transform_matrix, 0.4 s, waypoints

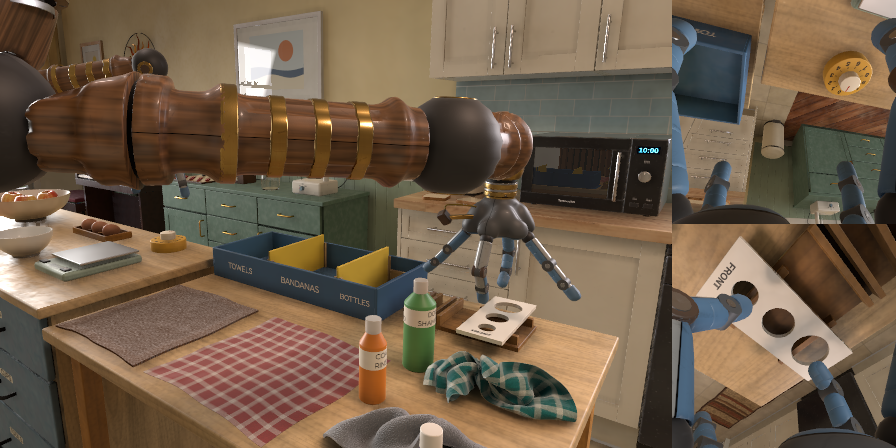R 839 -443 100, 0 0 -100, 100 2 0, 88, tips 0 -54 179, 142 0 161, 0 53 179, -145 0 158. L 680 349 269, 25 7 -97, -84 50 -18, 195, tips 0 110 179, 110 0 179, 0 -110 179, -110 0 179. Base. Camera -69 -758 437, 77 60 -23, 62 -79 0
right matrix: -0.016 1.000 -0.002 0.839 1.000 0.016 -0.002 -0.443 -0.002 -0.002 -1.000 0.100; gripper: 0.088; thumb: 0.000 -0.054 0.179; index: 0.142 0.000 0.161; middle: 0.000 0.053 0.179; ring: -0.145 0.000 0.158
left matrix: -0.475 -0.844 0.249 0.680 -0.861 0.504 0.067 0.349 -0.182 -0.183 -0.966 0.269; gripper: 0.195; thumb: 0.000 0.110 0.179; index: 0.110 0.000 0.179; middle: 0.000 -0.110 0.179; ring: -0.110 0.000 0.179
base: 0.000 0.000 0.000

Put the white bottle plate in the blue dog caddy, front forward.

right matrix: -0.016 1.000 0.000 0.839 1.000 0.016 -0.005 -0.457 -0.005 0.000 -1.000 0.081; index: 0.147 0.000 0.157; ring: -0.147 0.000 0.158
left matrix: -0.475 -0.844 0.249 0.680 -0.861 0.504 0.066 0.349 -0.182 -0.183 -0.966 0.269
